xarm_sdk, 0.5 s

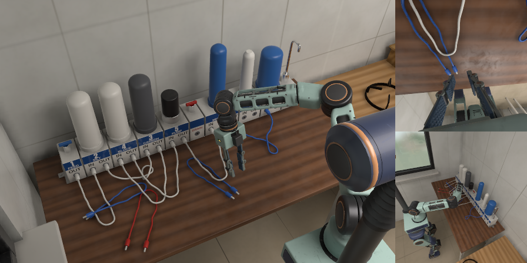R 471 122 103, -30 -7 -95, 23 -97 0, 37. Base. Camera -316 605 1298, 62 -26 -74, -39 -92 -1
arm.set_servo_cartesian([470.6, 122.4, 103.3, 179.8, 17.9, 13.5])
arm.set_gripper_position(226)
base.move(0.0, 0.0, 0.0)

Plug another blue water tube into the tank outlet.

arm.set_servo_cartesian([452.0, 144.2, 73.9, 179.8, 17.9, 18.5])
base.move(0.2, 0.0, 0.0)
